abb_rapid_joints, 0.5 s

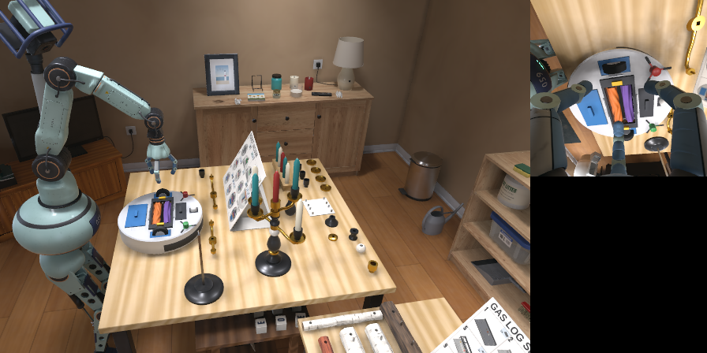R joints 1 10 116 -2 51 40, 405 -16 200, -2 -3 -100, 77 -63 1, 83, tips 0 -50 146, 43 25 147, -43 25 147. Torso joints 319. Base. Camera 560 -1471 1080, 17 83 -53, 98 -19 2
MoveAbsJ [1.0,9.6,115.8,-2.5,51.4,39.9], vmax, fine, tool0;
g_MoveTo 83.0;
Set_thumb [0.0,-50.1,146.4];
Set_index [42.7,24.5,146.9];
Set_middle [-42.5,24.6,146.9];
Set_torso [319.4];
Set_base [0.0,0.0,0.0];

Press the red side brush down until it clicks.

MoveAbsJ [1.0,8.7,116.8,-2.4,51.7,39.9], vmax, fine, tool0;
g_MoveTo 83.7;
Set_thumb [0.0,-50.3,146.4];
Set_index [43.1,24.7,146.9];
Set_middle [-42.8,24.8,146.9];
Set_base [-0.1,0.0,0.0];
